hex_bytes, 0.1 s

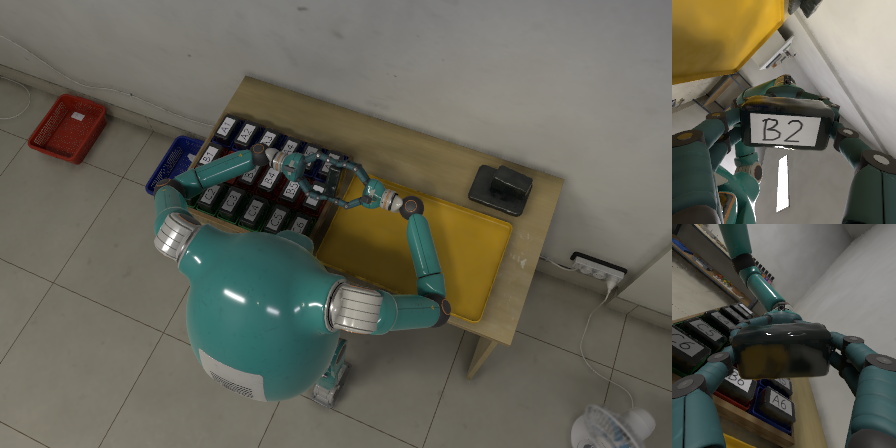R -94 1540 861, -91 1 41, 29 -71 64, 96, tips 0 -59 145, 12 54 147, -12 54 146. L -121 1544 871, 91 -2 -42, 29 -69 66, 92, tips 0 58 146, 12 -51 146, -12 -52 146. Base. Camera 1753, -6 90 42, 100 6 0

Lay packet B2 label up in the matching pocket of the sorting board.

7F980779680080080030C8008008008008178018008008007FE7FF78F7F88277ED637800800800800800800800800800800800800
